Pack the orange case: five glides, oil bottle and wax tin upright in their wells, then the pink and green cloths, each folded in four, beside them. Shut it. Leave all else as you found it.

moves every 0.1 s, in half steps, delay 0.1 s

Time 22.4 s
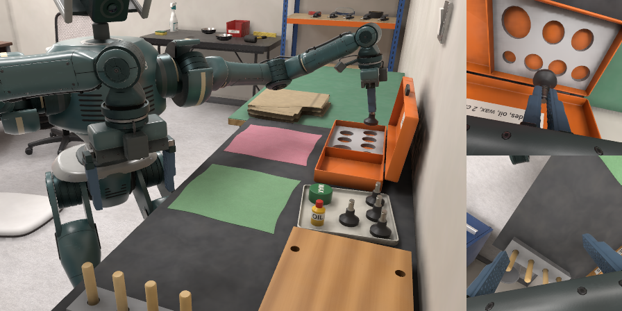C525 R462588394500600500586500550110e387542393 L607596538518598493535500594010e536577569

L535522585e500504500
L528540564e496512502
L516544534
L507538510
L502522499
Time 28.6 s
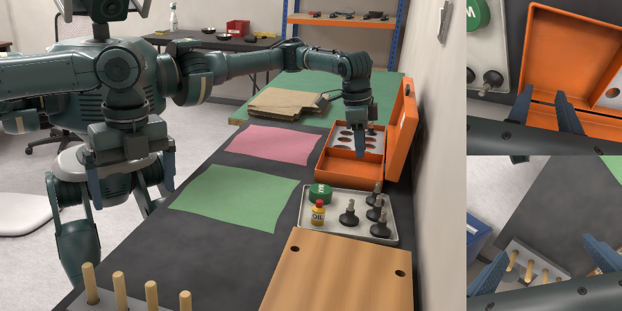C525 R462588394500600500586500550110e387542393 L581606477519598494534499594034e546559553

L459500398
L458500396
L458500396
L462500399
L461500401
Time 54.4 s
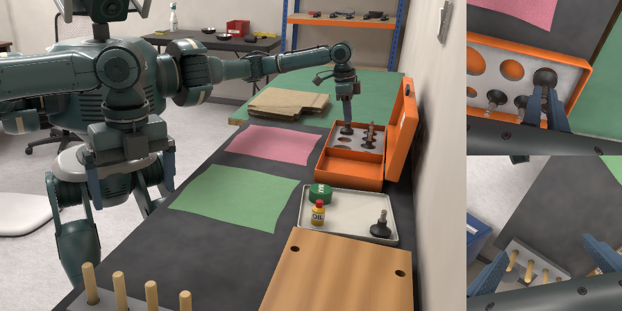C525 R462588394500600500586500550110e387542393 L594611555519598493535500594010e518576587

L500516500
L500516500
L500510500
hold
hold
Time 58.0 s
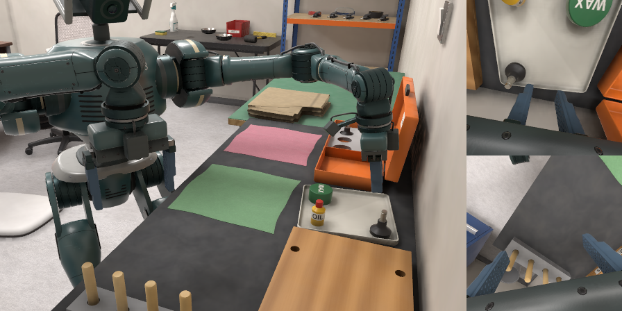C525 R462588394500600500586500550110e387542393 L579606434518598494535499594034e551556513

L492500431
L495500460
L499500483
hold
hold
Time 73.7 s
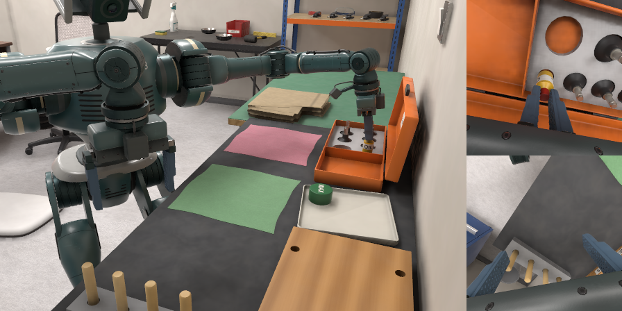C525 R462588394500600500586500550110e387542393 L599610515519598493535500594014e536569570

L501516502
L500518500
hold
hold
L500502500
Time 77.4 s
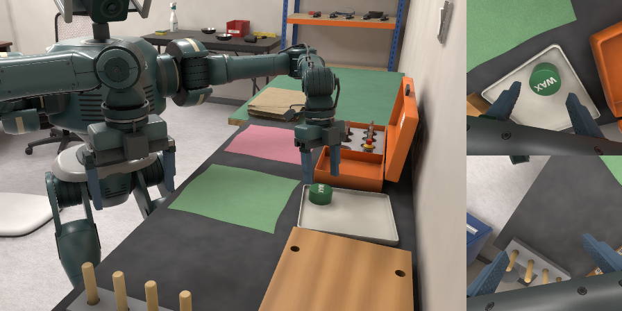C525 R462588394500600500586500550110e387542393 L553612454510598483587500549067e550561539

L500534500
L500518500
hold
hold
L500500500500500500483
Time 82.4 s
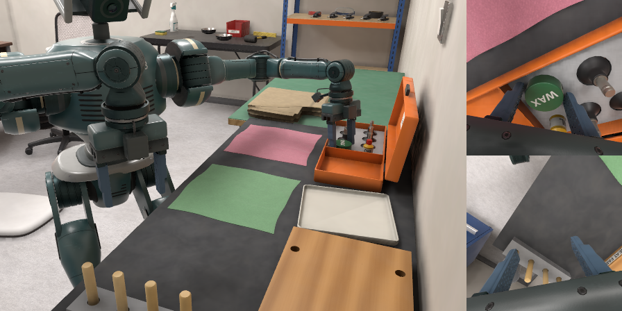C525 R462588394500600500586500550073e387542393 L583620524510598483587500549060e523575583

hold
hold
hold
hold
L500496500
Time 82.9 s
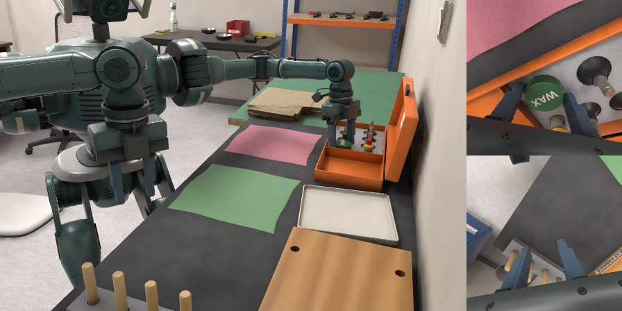C525 R462588394500600500586500550040e387542393 L583620524510598483587500549060e523575583

L500482500
L500462500500500500480
L494442501501498502500
L486434504501494502500
L479456507502482504500
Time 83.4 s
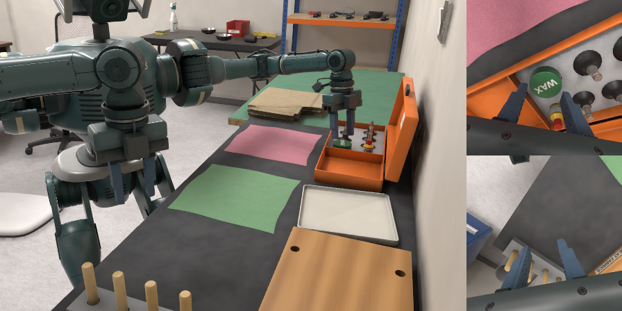C525 R462588394500600500586500550040e387542393 L582610524510598483587500550045e524574583

L474484510505472506500e496508502
L468502513508468507500e490510507
L464508512506468508500
L462510513506468508500
L462512513506468508500e485490511
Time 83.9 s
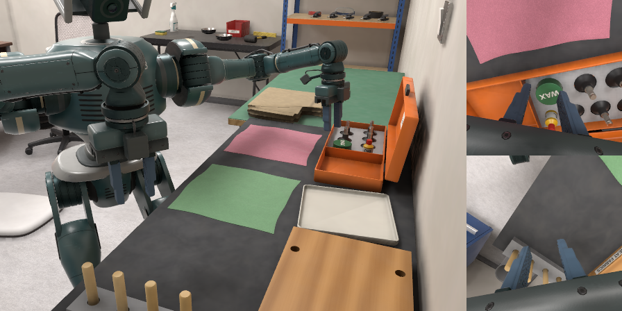C525 R462588394500600500586500550040e387542393 L574607527507599490571502571040e522575584

L462512513506468508500e483478515
L462510513506468508500e481478516
L461508511506468508500e481478516
L463508511506470508500
L471508509505478506500
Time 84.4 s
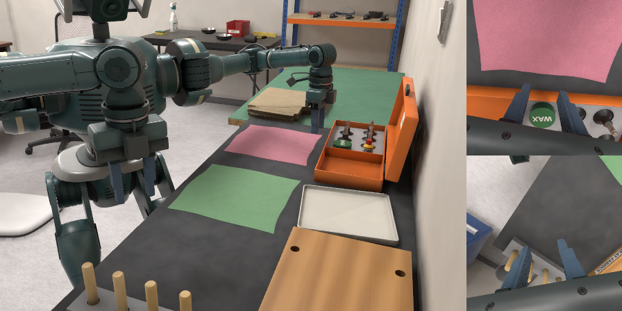C525 R462589394500600500586500550040e387542393 L564610530502600498546501589040e517570588

L483504506504486503500
L491504504501492502500
hold
L500500500
hold
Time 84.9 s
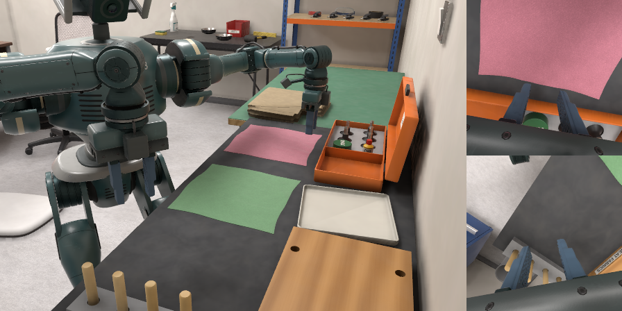C525 R462588394500600500586500550040e387542393 L560611531500600500537500593040e515569590

hold
R502500504502500499500
R508502512505502496500
R517502523508506494500
R528502536514510491500e510498502
R537502551519514489500e512496503
R543500564525518486500e514500502
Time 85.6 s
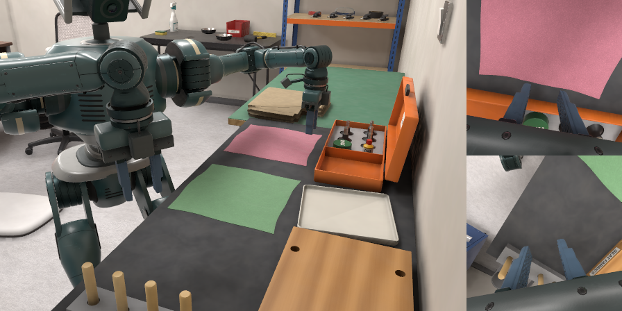C525 R466589398504600506588494546040e388543393 L560611531500600500537500593040e515569590

R549498577531520486500e517504503
R553492590535524486500e520504504
R559486603542530487500e521506503
R560476611550536490500e524506504
R560466620559538495500e527506505
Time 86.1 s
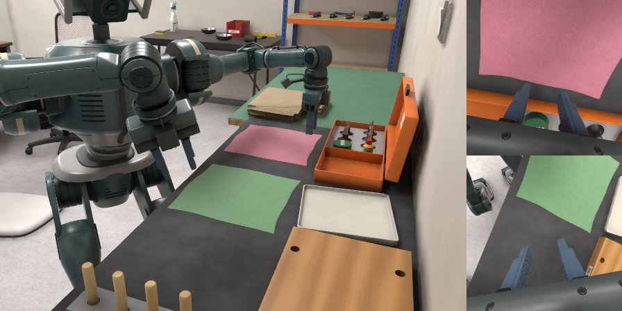C525 R480587420521593532594472521040e393543394 L560611531500600500537500593040e515569590

R560452624566542500500e528504507
R561440626574546507500e530506508
R561432622581550517500e530510508
R559422614587550526500e533514509
R559416603594550536500e534512511
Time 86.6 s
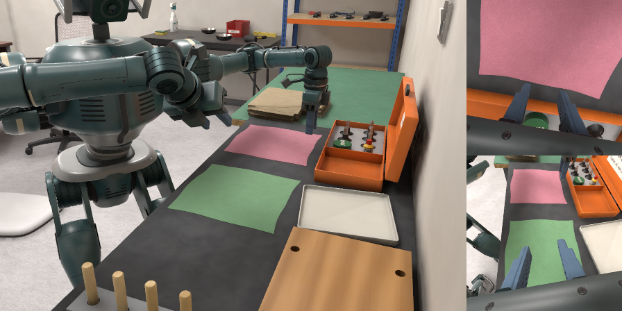C525 R496574452540561569591481465040e401544396 L560611531500600500537500593040e515569590

R559414589599550547500e534514511
R561418573601550557500e535514513
R561428555603548565500e535516514
R564444539606544572500e536516516
R565464525607542578500
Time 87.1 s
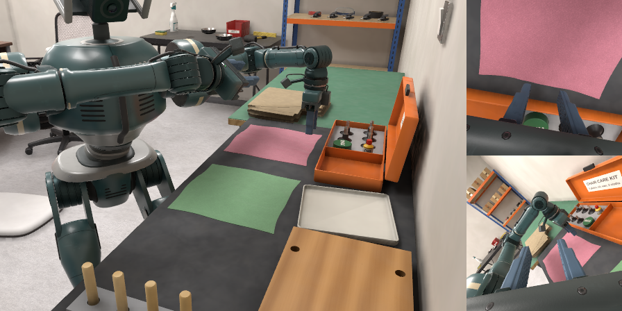C525 R513553474560514579556563446040e411547399 L560611531500600500537500593040e515569590

R562488515606542585500
R558512506605544588500
R555534494601546590500
R547550483597548590500e530504521
R537562472593552587500e525496521
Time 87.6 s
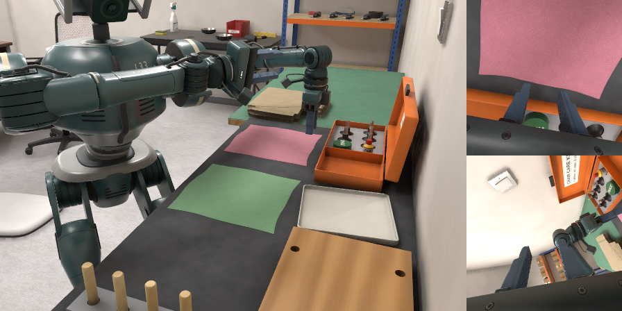C525 R529552478585504553479594528040e421550405 L560611531500600500537500593040e515569590

R523572465587558583500e521488521
R507578464580562582500e519482522
R491580467574562578500e516480521
R474582472566564575500e516482521
R460580481557566571500e515480522
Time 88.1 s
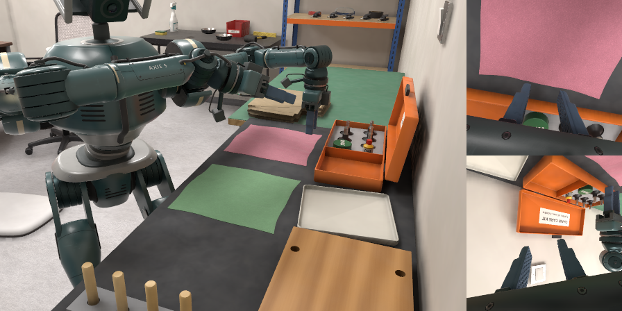C525 R532573469586548519475507597040e427546411 L560611531500600500537500593040e515569590

R447572490549566568500e515480522
R436566495543564564500e514484520
R428554501535560561500e511484519
R425546504526556556500e511486519
R426534506520552552500e510488517
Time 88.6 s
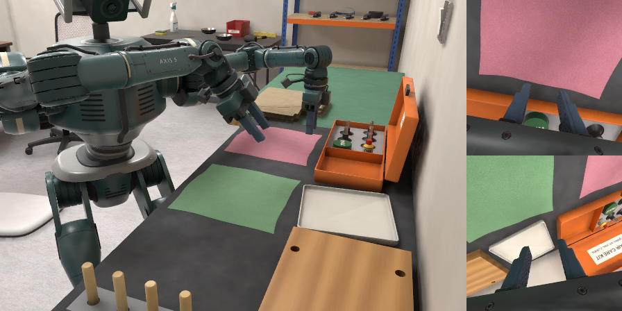C525 R518590467555583505535472589040e430543415 L560611531500600500537500593040e515569590

R427526510516546548500e509490515
R432518510510542541500
R438512509506536537500
R446506507504530531500
R454502506502524528500
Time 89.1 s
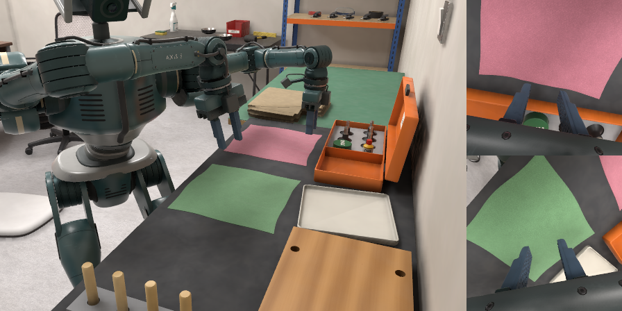C525 R499596469518598501577485562040e432540419 L560611531500600500537500593040e515569590

R463500506501518522500
R474500506500514515500
R484500503500508509500
R494500501500504504500
hold
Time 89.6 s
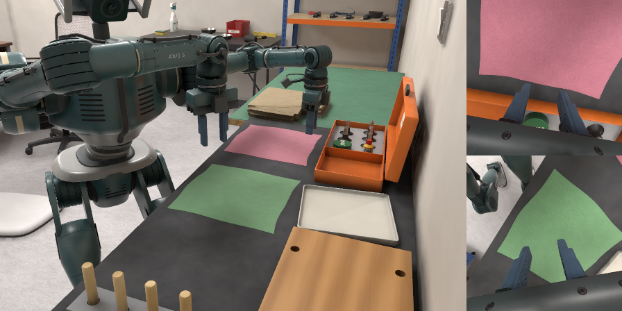C525 R490596471501600500588499548040e433539420 L560611531500600500537500593040e515569590

hold
hold
L501500497 B499500501
L499500494 B499501502
L500500491500502500500 B500501504
R500500500 L500500487 B500502505
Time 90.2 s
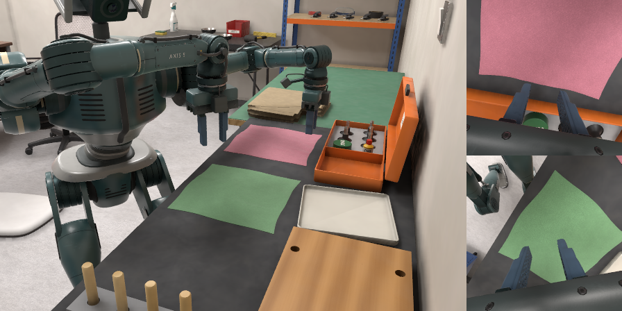C525 R490596471500600500588500548040e433539421 L560611532500600500537500593040e515569590

L500500485500502500500 B499502506
L498500481500504500500 B499502507
L499500478500504500500 B499502509
L499500474500504500500 B499503510
L500500471500504500500 B499504511
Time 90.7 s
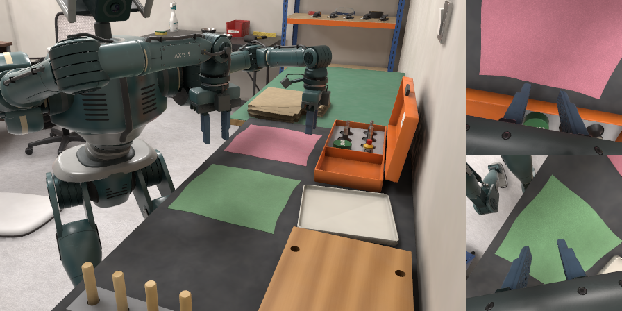C525 R492596474500600500586500550040e436539422 L560611531500600500537500593040e517568591

L499500470500506500500 B499504513
L499500465500506500500 B499504514
L498500463500506500500 B498504515
L499500461500506500500 B498505516
L500500458500506500500 B498505517
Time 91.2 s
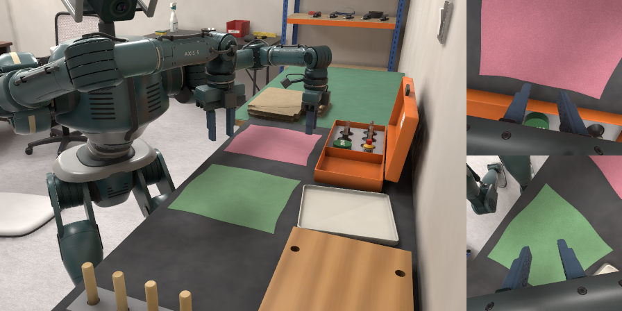C525 R495596480500600500584500555040e442539425 L560611531500600500537500593040e520567594

L499500454500508500500 B498506518
L498500453500508500500 B498506519
L500500452500508500500 B498506520
L499500450500508500500 B498506520
L498500448500508500500 B498506521
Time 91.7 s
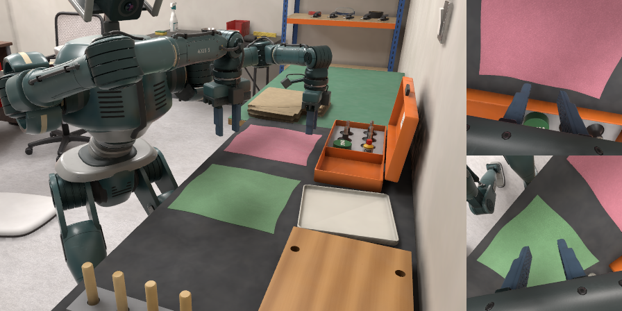C525 R499596488500600500580500561040e449539429 L560611531500600500538500593040e525566596

L499500445500508500500 B498506522
L498500444500510500500 B497507523
L497500442498510501500 B497507523
L497500442498510501500 B497507524
L499500441500510500500 B498507524
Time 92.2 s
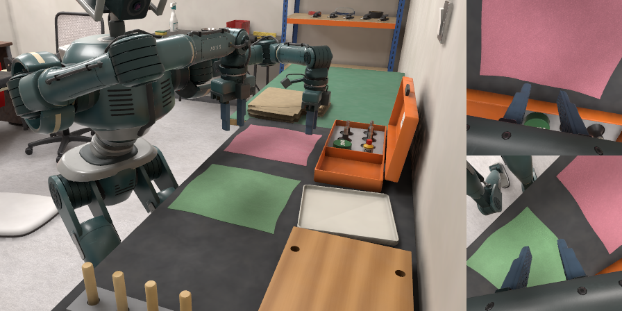C525 R502596498500600500574500567040e458539435 L560611531500600500538500593040e530565599

L498500439500510500500 B498508524
L498500439500510500500 B497508525
L498500439499510498500 B497507525
L498500439499510498500 B497507525
L497500437500510500500e533494452 B497507525
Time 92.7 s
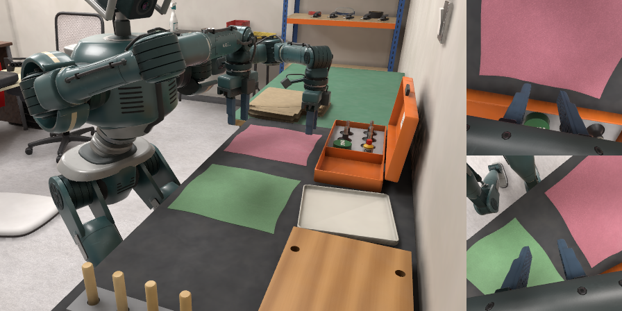C525 R505596509500600500568500574040e467539442 L560611531500600500538500593040e535564601

L497500437500510500500e533492452 B497508525
L496498440500510500500e531490453 B498508525
L498500439500510500500 B498507525
L498500439498510501500 B497507524
L496500440498510501500 B497507524
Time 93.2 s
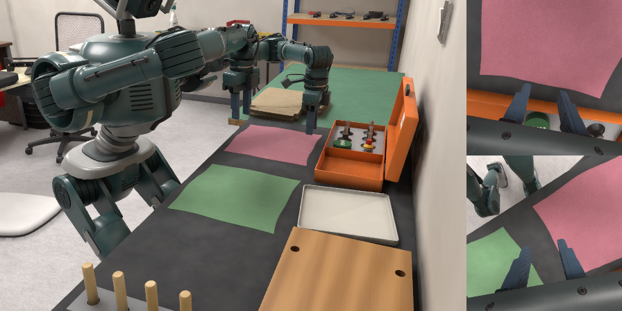C525 R507596520500600500560500580040e475539450 L560611531500600501538499593040e538563601

L497500442500510500500 B497507524
L498500444500508500500 B498507523
L498500444500508500500 B498507522
L499500445499508498500 B498507522
L498500448499508498500 B497507522
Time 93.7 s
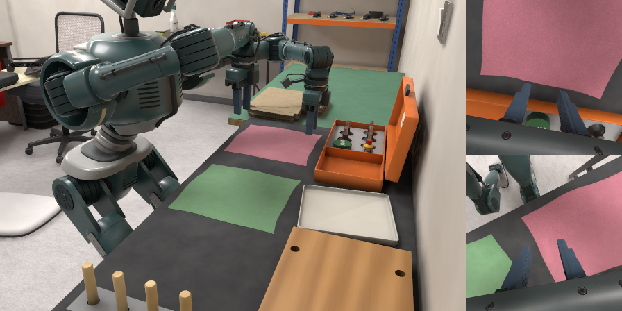C525 R508596531500600500553500585040e482539458 L560611530500600501538500593040e539562602

L497500451500508500500 B498506521
L498500453500508500500 B498506520
L500500452500508500500e516492457 B498505519
L499500456498508501500 B498505518
L498498459498508501500 B498505517
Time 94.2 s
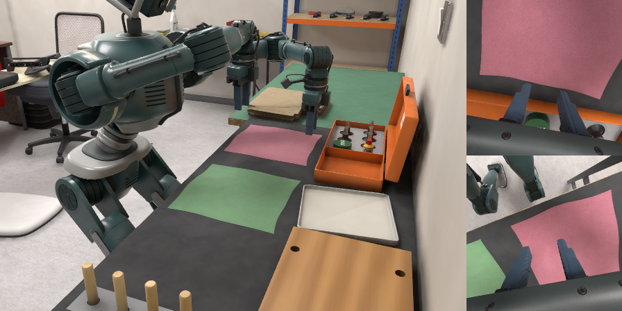C525 R508596540500600500547500588040e488540466 L560611531500600500537500593040e539562602

L499500461500506500500 B498505515
L498500463500506500500 B498505514
L497500466500506500500 B499504514
L499500470 B499504513
L499502474500504500500 B499503511
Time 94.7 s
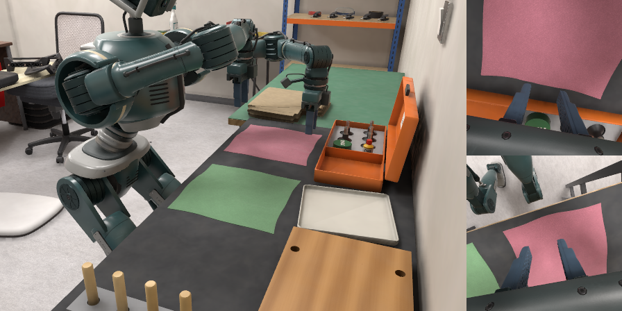C525 R508596548500600500541500591040e492540474 L560611531500600500537500593040e538561602

L498500477499504498500 B499503510
L499500478499504498500 B499502509
L501500482500504500500 B499502507
L500500485 B499502506
L501500488 B500502505
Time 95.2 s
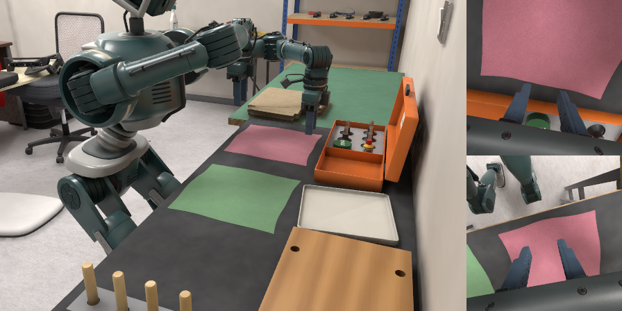C525 R507596551500600500539500592040e494540476 L560611531500600500538500593040e537561602

L501500493 B500501503
L500500496500502500500 B500500502
hold
hold
hold
R500516500 L500508500
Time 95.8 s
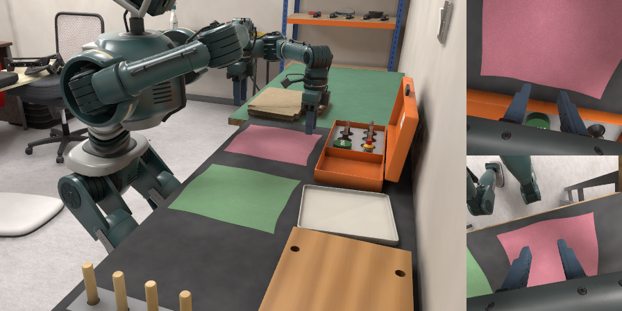C525 R507596552500600500538500593040e495540478 L560611531500600500538500593040e537561602

R499536498 L500518500
R498560496 L500530500
R498576496 L502538499
R498582496 L500538500
R498580496 L500532500
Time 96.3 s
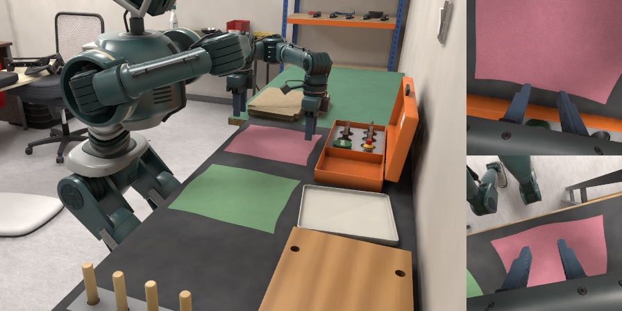C525 R507607552500600500538500593040e496545477 L560617531500600500538500593040e537564602

R499564498e505524506 L500526500
R500548500 L500524500
R502536499 L500522500
R502528499 L500518500
R500516500 L500510500
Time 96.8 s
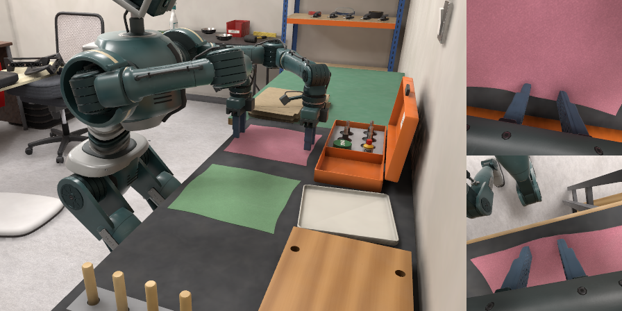C525 R507624551500600500538500593040e498552478 L560624531500600500538500593040e537568602

hold
hold
hold
R500504500500502500490 L500504500500502500490
R500504500500504500490 L500506500500504500490
R500504500500504500490 L501506502500504500490
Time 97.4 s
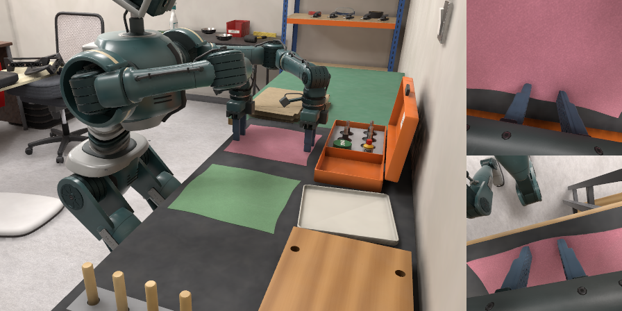C525 R507625551500600500538500593040e498553478 L560625531500600500538500592035e537568602

L501506502500502500490
L500506500501500502490
R499504503500498500490 L500506500501498502490
R499504503500496500490 L500506500500498500492
R501504502503496501490 L501506502500496500494
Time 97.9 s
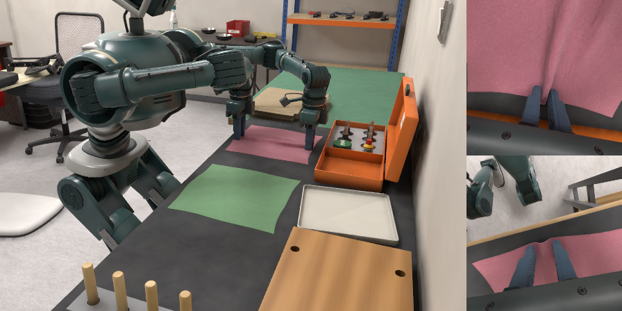C525 R507625551500600499539501592025e498553478 L560625531500600500539500592012e537568602

R500504500503496501490 L501506502500496500495
R500504500500496500492 L501506502501496502500
R501504502500498500494
hold
hold
